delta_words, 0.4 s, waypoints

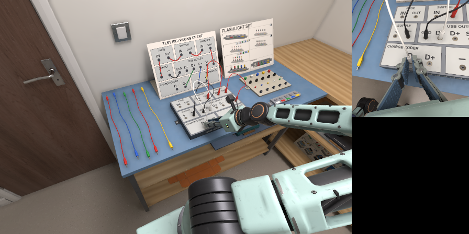R 156 615 508, -46 75 48, 71 -2 71, 11. Base. Camera 684, 0 75 66, 100 0 0

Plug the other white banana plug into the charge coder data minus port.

R right 1 down 13 near 1 tipnear 1 tipright 1 close 5 B500500500
